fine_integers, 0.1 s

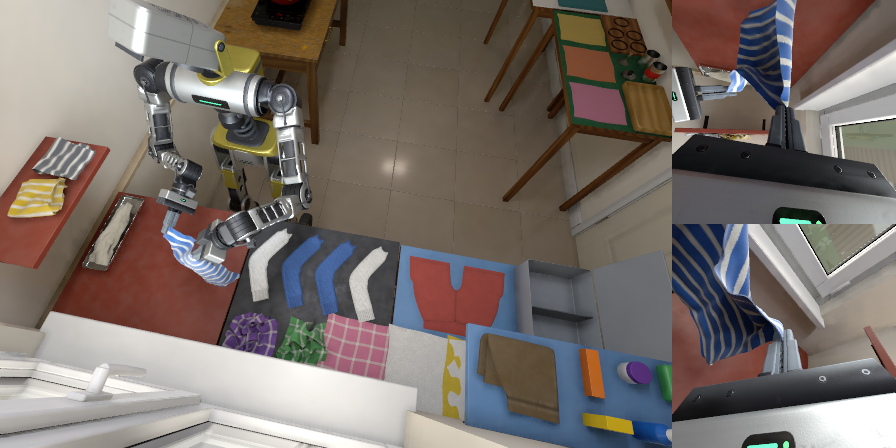R 480 -64 1020, 96 -6 -28, 22 -47 86, 2. L 558 115 1116, 28 -68 -67, 96 24 16, 1. Base. Camera 780 551 1980, -43 -9 -90, -24 97 2
48043,-6358,102050,18192,10370,13077,198,55769,11463,111586,15177,18067,-4777,96,0,0,0

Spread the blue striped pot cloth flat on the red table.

48595,-9025,102652,17291,11443,12512,0,54439,11540,109086,15186,18067,-4796,0,0,-3,-3
